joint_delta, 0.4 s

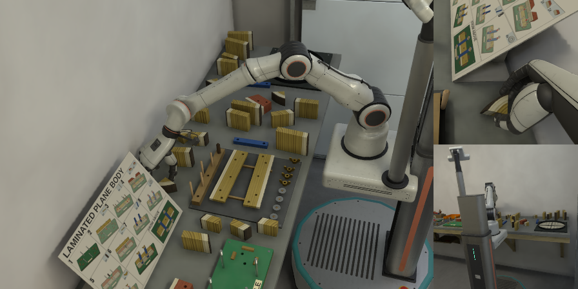R joints -22 44 73 21 39 -60, 737 366 903, 0 0 -100, 64 77 0, 44, tips 21 32 176, 34 98 178, 8 96 178, -14 57 93, -30 55 85. Torso joints 496. Base. Camera 51 1382 2164, 30 -67 -68, -94 -32 -9

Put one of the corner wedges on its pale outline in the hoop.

R500494498492508506482t501513498i499491499m500495499r500500493l501501493 B500500500
